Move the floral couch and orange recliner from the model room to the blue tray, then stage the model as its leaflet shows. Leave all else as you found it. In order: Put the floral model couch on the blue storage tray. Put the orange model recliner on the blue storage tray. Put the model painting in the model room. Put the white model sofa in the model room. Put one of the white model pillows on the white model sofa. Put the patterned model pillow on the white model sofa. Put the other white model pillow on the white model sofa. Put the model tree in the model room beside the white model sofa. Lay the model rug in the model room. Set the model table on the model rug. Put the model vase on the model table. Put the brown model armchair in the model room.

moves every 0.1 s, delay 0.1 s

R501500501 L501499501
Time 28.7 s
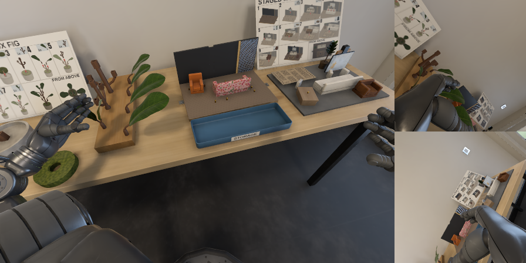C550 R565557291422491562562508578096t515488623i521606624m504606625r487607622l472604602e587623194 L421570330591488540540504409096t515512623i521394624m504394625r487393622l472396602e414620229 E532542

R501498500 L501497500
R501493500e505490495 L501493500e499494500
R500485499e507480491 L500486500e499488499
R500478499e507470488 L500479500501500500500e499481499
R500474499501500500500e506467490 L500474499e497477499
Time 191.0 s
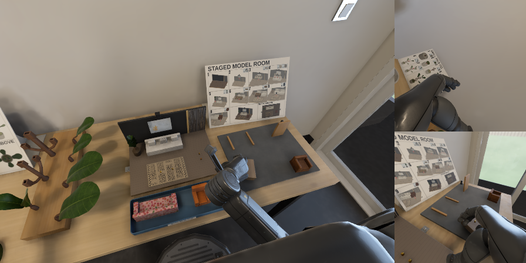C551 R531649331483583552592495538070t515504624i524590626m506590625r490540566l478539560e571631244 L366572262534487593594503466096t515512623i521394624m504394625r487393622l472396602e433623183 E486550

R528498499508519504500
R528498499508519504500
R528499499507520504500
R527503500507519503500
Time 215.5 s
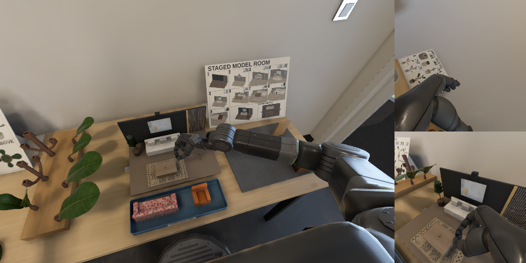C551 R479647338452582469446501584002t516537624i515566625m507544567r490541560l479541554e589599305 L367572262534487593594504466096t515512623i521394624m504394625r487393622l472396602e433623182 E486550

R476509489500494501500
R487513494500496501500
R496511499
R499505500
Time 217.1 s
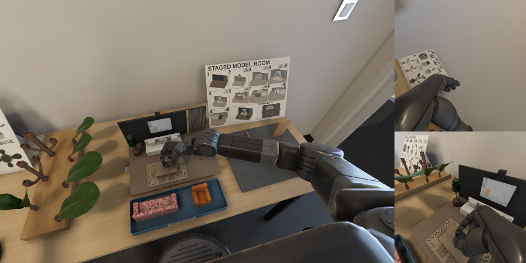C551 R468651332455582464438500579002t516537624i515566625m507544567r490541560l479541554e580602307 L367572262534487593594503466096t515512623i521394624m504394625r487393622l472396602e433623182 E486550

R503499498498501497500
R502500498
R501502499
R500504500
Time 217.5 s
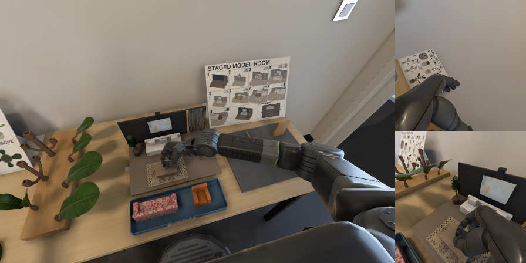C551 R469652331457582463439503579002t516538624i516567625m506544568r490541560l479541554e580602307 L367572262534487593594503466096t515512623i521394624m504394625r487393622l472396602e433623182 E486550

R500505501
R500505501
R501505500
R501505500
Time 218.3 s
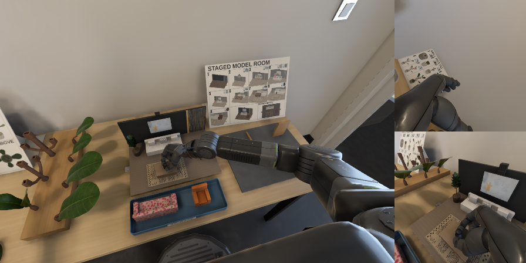C551 R469655331456582464439503579002t516538624i516566625m506544568r490541560l479541554e579603306 L366572262534487593594504466096t515512623i521394624m504394625r487393622l472396602e433623182 E486550

Rm500500499r500500499
hold
hold
hold
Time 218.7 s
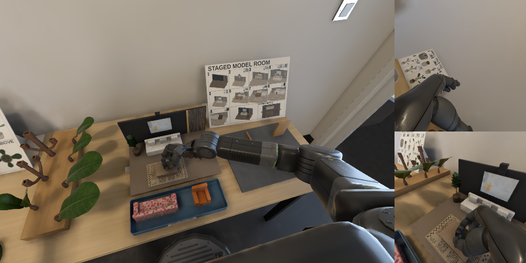C551 R469655331457582463439503579002t516538623i516566625m506544567r490541560l479541554e580603306 L367572262534487593594503466096t515512623i521394624m504394625r487393622l472396602e433623182 E486550

hold
Rt500503500i500497500
Rt500501500i500499500
Rt500499500i500501500
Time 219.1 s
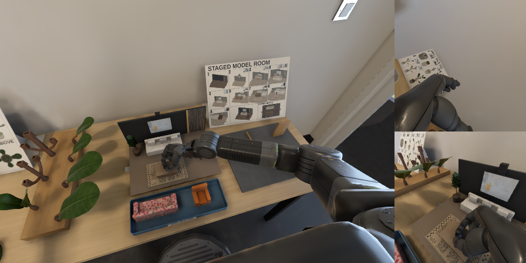C551 R469654331457582463439503579002t516537624i516566625m506544567r490541560l479541554e580603306 L367572262534487593594503466096t515512623i521394624m504394625r487393622l472396602e433623182 E486550

Rt500499500i500502500
Rt500498500i500503500
Rt500498500i500504500
hold
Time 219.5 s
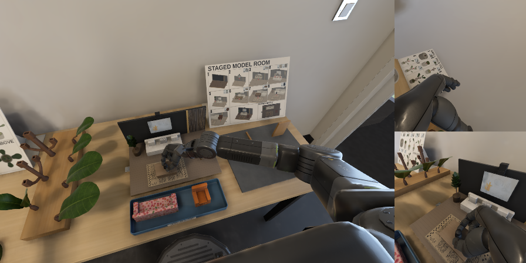C551 R469655331457582463439503579005t516535624i516567625m506544567r490541560l479541554e580603306 L367572262534487593594504466096t515512623i521394624m504394625r487393622l472396602e433623182 E486550

Ri499504500
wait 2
R500497500
R500491501
R500483501t500498500m500500501r500500501l500500501
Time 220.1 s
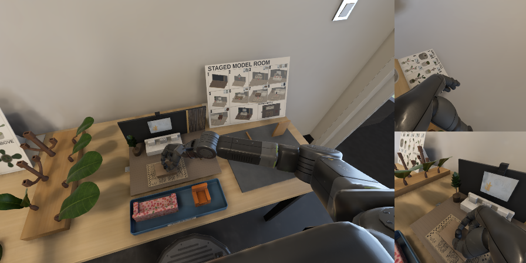C551 R469654331457582463439503579008t516534624i515570625m506544567r490541560l479541554e580603306 L367572262534487593594504466096t515512623i521394624m504394625r487393622l472396602e433623182 E486550

R500476502t500493500i500499500m500500504r500500502l500499502
R501477500i500497500m500499505l500498503
R501485501t500494500i500496500m500500502r500500502l500499504
Rm500500502r500500502l500499502
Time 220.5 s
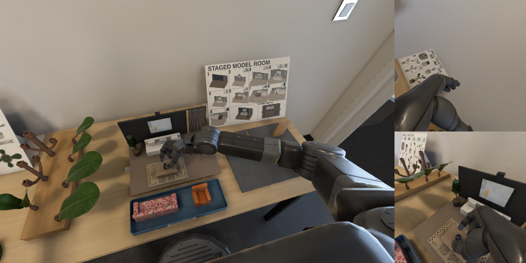C551 R469647331457582464439503579013t516529624i515570625m506544570r490541561l479540556e581601307 L367572262534487593594503466096t515512623i521394624m504394625r487393622l472396602e433623182 E486550

Rm500500502l500500502
Rm500500502r499500502
Rt499499500m500500502
Rt499497501i500504501m500500503r500500502
Rt499487503i500515503m499501517
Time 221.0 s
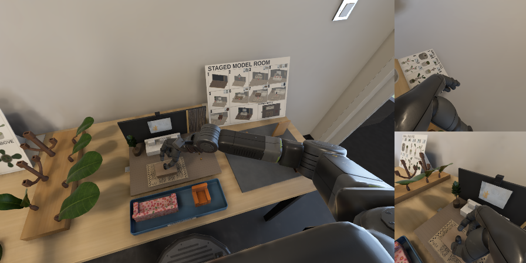C551 R469646331457582463439503579014t515526624i515568625m506543573r490541564l478539559e581601308 L367572262534487593594503466096t515512623i521394624m504394625r487393622l472396602e433623182 E486550

Rt500474502i503526502m498519540r500499501
Rt500468498i507529498m499552547r500499501
Rt501475496i506522496m500556534
Ri505513497m502542512
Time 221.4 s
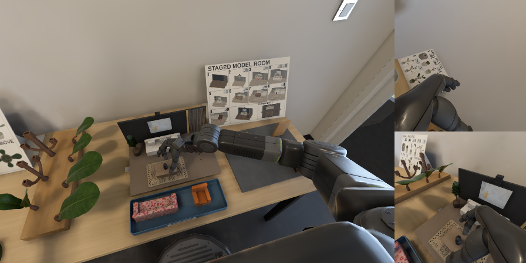C551 R469646331457582463439503579073t515498625i520597626m504575621r490540566l478539559e581601308 L367572262534487593594503466096t515512623i521394624m504394625r487393622l472396602e433623182 E486550

Rm502520501
hold
Rt500499500m500504499
hold
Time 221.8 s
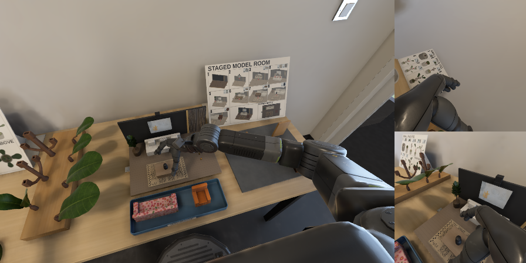C551 R469646331457582463439503579096t515488623i523606624m506606626r490540566l478539559e581601308 L367572262534487593594503466096t515512623i521394624m504394625r487393622l472396602e433623182 E486550

hold
R501499502
R503499503501499500500e501501498
R505499506502498500500e502504496
R508499508503497499500e503506493
R511498510504497499500e503508492
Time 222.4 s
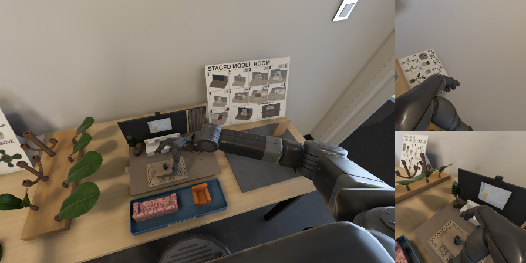C551 R470646332457583464438502578096t515488623i523606624m506606625r490540566l478539559e581602307 L367572262534487593594503466096t515512623i521394624m504394625r487393622l472396602e433623182 E486550

R514498512506496499500e505508490
R517499514507496499500e506510488
R521499516508495498500e506511486
R525499517508494498500e507512483
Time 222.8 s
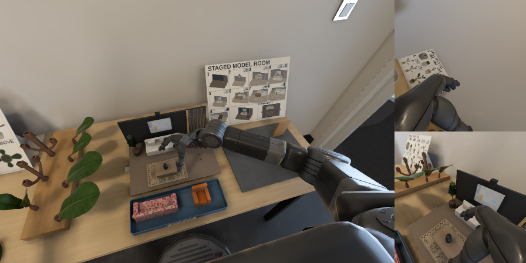C551 R476645337460586468434497575096t515488623i523606624m506606625r490540566l478539559e584605302 L367572262534487593594503466096t515512623i521394624m504394625r487393622l472396602e433623182 E486550

R530500518509493498500e508512481
R535501519509492498500e509512480
R541502519510491498500e510513478
R546503518511491497500e511512476
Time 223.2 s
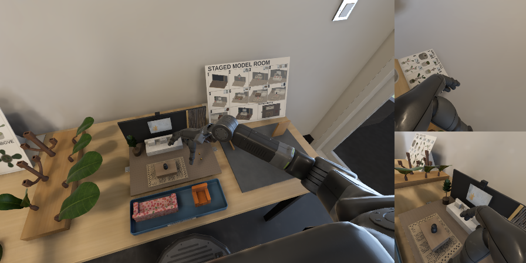C551 R487645344465590475427490568096t515488623i523606624m506606625r490540566l478539559e587610295 L367572262534487593594504466096t515512623i521394624m504394625r487393622l472396602e433623182 E486550

R551505516512491497500e512511474
R556505515514490497500e513510473
R560506513514489497500e513509472
R565506511515489497500e513508471
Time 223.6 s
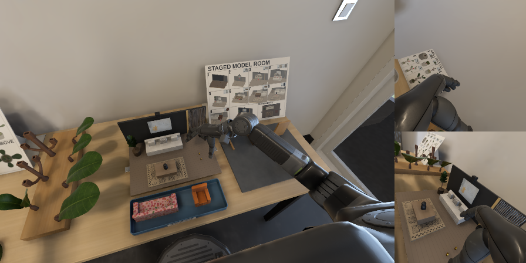C551 R507647350471595487419483556096t515488623i523606624m506606625r490540566l478539559e592614285 L366572262534487593594504466096t515512623i521394624m504394625r487393622l472396602e433623182 E486550

R568506508516489496500e513507470
R570505504517489496500e514505470
R572504501518488495500e514503470
R574502498519488495500e514501470
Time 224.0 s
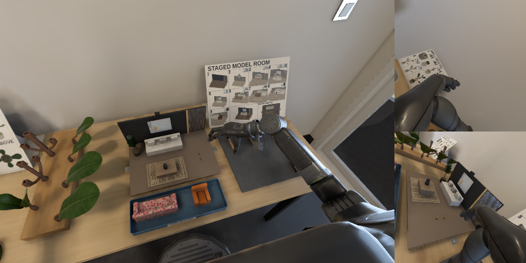C551 R529649353475597501412477542096t515488623i523606624m506606625r490540566l478539559e595616276 L366571262534487593594504466096t515512623i521394624m504394625r487393622l472396602e432623182 E486550

R573500495519488494500e514499470
R572498492519489494500e514498471
R571495490520489493500e514496471
R568493488520490493500e513495472
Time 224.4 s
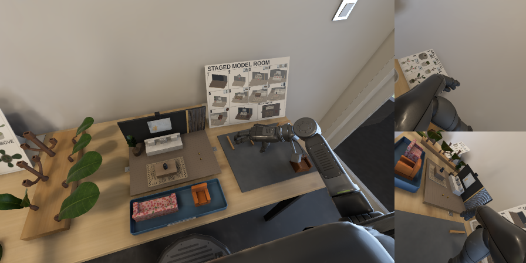C551 R560649352480595525405475520096t515488623i523606624m506606625r490540566l478539559e602615262 L366571262534487593594504466096t515512623i521394624m504394625r487393622l472396602e432623182 E486550

R563490486520490492500e512494474
R559489485519490492500e511494476
R554487485518491491500e511493478
R549486486517492491500
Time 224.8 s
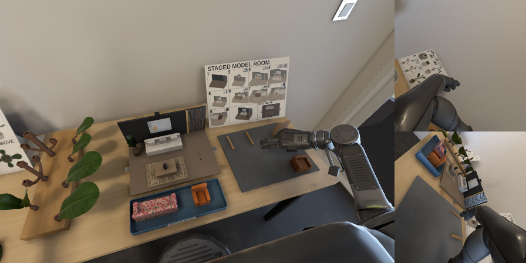C551 R584645347484587546402481501096t515488623i523606624m506606625r490540566l478539559e606613253 L366571262534487593594504466096t515512623i521394624m504394625r487393622l472396602e432623183 E486550

R544485486516493491500
R538485486514493492500
R531486488512494493500
R525488490510495494500
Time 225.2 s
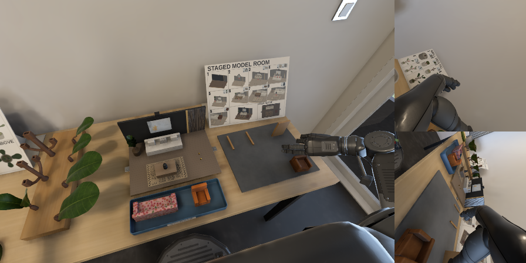C551 R599639343487578561401491491096t515488623i523606624m506606625r490540566l478539559e609611247 L366571262534487593594504466096t515512623i521394624m504394625r487393622l472396602e432623183 E486550

R520490492508496495500
R514492494506497496500
R509494497
R503497499502499499500
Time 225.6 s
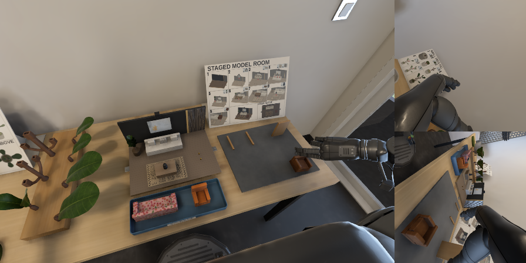C551 R608635339488572569401499484096t515488623i523606624m506606625r490540566l478539559e610609244 L366571262534487593594504466096t515512623i521394624m504394625r487393622l472396602e432623183 E486550

hold
R499500501500500500500
hold
hold
hold
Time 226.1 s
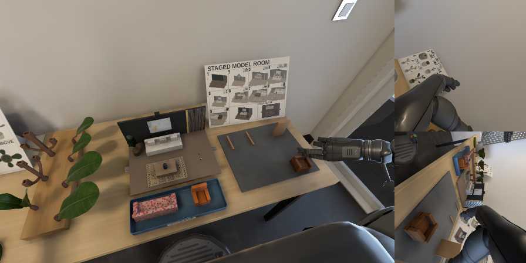C551 R609635339488571570401500483096t515488623i523606624m506606625r490540566l478539559e610609244 L366571262534487593594504466096t515512623i521394624m504394625r487393622l472396602e432623183 E486550

hold
R498499501
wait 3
R499500500t500509501i500496501m500495500
Rt500515501i500490501m500490500
Rt500511501i500488501m500488500
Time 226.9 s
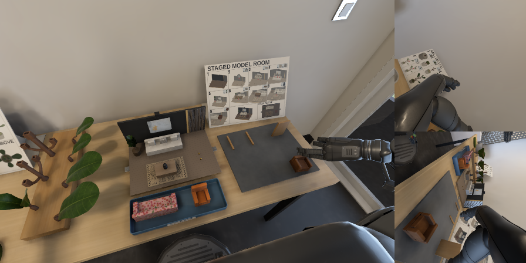C551 R608635339488571570401500483095t515493624i523603625m506604625r490540566l478539559e610609244 L366571262534487593594504466096t515512623i521394624m504394625r487393622l472396602e432623183 E486550

R499499501t499506500i500489500m500489500
Rt500503500i501495500m500495500
Rt500504500i501500500m500499500
Rt500501500i500499500m500498500
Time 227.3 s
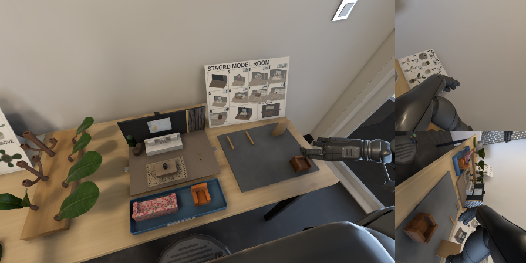C551 R608635339488571570401500483072t515504624i524591625m506591625r490540566l478539559e610609244 L366571262534487593594504466096t515512623i521394624m504394625r487393622l472396602e432623183 E486550

hold
R499503501
R499512501
R499521500
R499527500
R498529500
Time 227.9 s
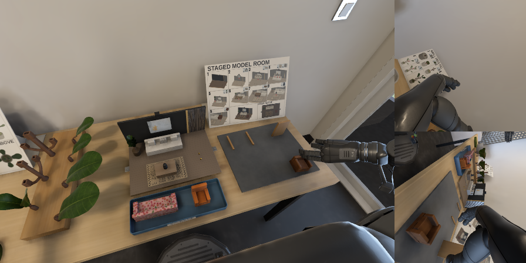C551 R608639339488571570401500483072t515503624i523590625m506590625r490540566l478539559e609610244 L366571262534487593594504466096t515512623i521394624m504394625r487393622l472396602e432623183 E486550

R498531501
R498530501
R499529501
R499526500
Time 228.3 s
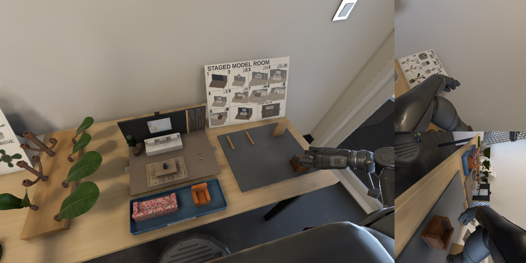C551 R608651339488571570401500483072t515503624i523590625m506590625r490540566l478539559e605614244 L366571262534487593594504466096t515512623i521394624m504394625r487393622l472396602e432623183 E486550

R499522500
R499515501
R499508501
hold
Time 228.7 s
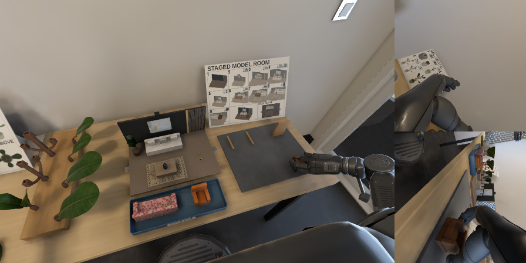C551 R608659339488571570401500483072t515503624i523590625m506590625r490540566l478539559e604615246 L366571262534487593594504466096t515512623i521394624m504394625r487393622l472396602e432623183 E486550

R500500500
hold
Rt500502500i500498500m500498500
Rt500508500i500493500m500493500
Rt500513500i500488500m500488500
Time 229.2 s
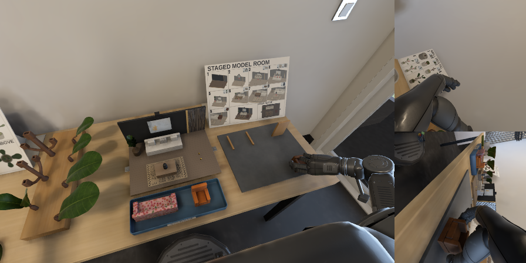C551 R608659339488571570401500484067t515506624i523588625m506588625r490540566l478539559e604615245 L366571262534487593594504466096t515512623i521394624m504394625r487393622l472396602e432623183 E486550

Rt500512500i500488500m500489500
Rt500504500i500499500m500499500
Rt500509499i500498500m500498499r500501498l501500498
Rt501517498i499495499m500495498r500500497
